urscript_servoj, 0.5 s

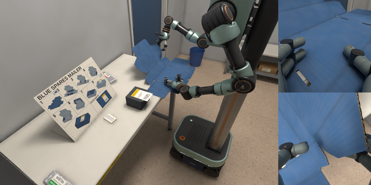R joints 18 0 98 28 -107 45, 516 -134 115, 10 45 -89, 83 -53 -17, 48, tips 0 -33 130, 12 33 131, -12 32 131. L joints -40 -2 101 101 -44 -35, 312 69 18, 71 -68 -21, -70 -71 -9, 64, tips 0 42 146, 12 -39 146, -12 -40 147. Torso joints 761. Base. Camera -57 1030 750, 44 -63 -64, -84 -53 -6
servoj([0.3067, 0.0037, 1.7088, 0.4941, -1.8641, 0.7922]) # right
rq_move(158) # right
set_thumb([0.000, -0.033, 0.130]) # right
set_index([0.012, 0.033, 0.131]) # right
set_middle([-0.012, 0.032, 0.131]) # right
servoj([-0.7021, -0.0354, 1.7663, 1.7664, -0.7747, -0.6070]) # left
rq_move(125) # left
set_thumb([0.000, 0.042, 0.146]) # left
set_index([0.012, -0.039, 0.146]) # left
set_middle([-0.012, -0.040, 0.147]) # left
set_torso([0.761])
set_base([0.000, 0.000, 0.0000])

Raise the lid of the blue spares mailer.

servoj([0.3024, 0.0017, 1.7620, 0.4966, -1.9232, 0.6996]) # right
rq_move(162) # right
set_thumb([0.000, -0.033, 0.129]) # right
set_index([0.012, 0.029, 0.130]) # right
set_middle([-0.012, 0.031, 0.131]) # right
servoj([-0.6923, -0.0310, 1.7511, 1.7490, -0.7743, -0.5653]) # left
rq_move(122) # left
set_thumb([0.000, 0.041, 0.146]) # left
set_index([0.012, -0.040, 0.146]) # left
set_middle([-0.012, -0.042, 0.148]) # left
